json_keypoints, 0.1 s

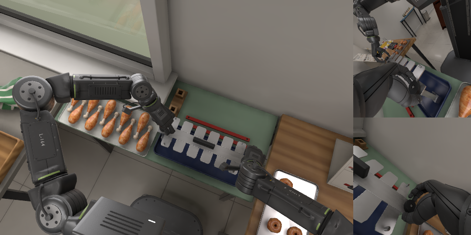R 434 -206 924, -1 -1 -100, 100 -9 -1, 35, tips 13 15 105, 20 63 105, 5 63 105, -8 35 49, -19 34 45. L 432 106 924, 1 1 -100, 34 94 1, 35, tips 12 -16 104, 20 -63 105, 5 -64 105, -9 -35 49, -19 -34 44. Base. Camera 172 -74 1839, 32 15 -93, 39 -92 -2
{"right": {"points": [435.0, -205.6, 1044.3, 406.1, -204.0, 924.6, 461.3, -208.9, 924.0], "thumb": [12.7, 15.0, 104.6], "index": [19.9, 63.1, 105.2], "middle": [4.7, 63.0, 105.0], "ring": [-8.3, 35.3, 49.1], "little": [-18.5, 33.8, 45.0]}, "left": {"points": [431.0, 105.2, 1044.1, 441.4, 132.2, 924.5, 422.8, 80.7, 923.8], "thumb": [12.2, -16.3, 104.4], "index": [19.8, -63.5, 105.3], "middle": [4.7, -63.8, 105.1], "ring": [-8.6, -35.0, 49.0], "little": [-18.6, -34.1, 44.3]}, "base": [0.0, 0.0, 0.000]}

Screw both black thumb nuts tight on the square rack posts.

{"right": {"points": [434.1, -209.6, 1044.6, 409.1, -222.0, 924.5, 460.2, -197.9, 924.7], "thumb": [12.8, 14.9, 104.6], "index": [19.9, 63.5, 105.1], "middle": [4.7, 63.5, 105.0], "ring": [-8.3, 34.8, 52.7], "little": [-17.6, 33.0, 48.4]}, "left": {"points": [430.3, 105.0, 1044.7, 426.9, 132.8, 924.8, 437.1, 78.2, 924.7], "thumb": [12.3, -15.4, 104.4], "index": [19.8, -64.0, 105.3], "middle": [4.7, -64.2, 105.1], "ring": [-8.6, -34.4, 53.3], "little": [-18.0, -33.6, 47.4]}, "base": [-0.1, -0.2, 0.000]}
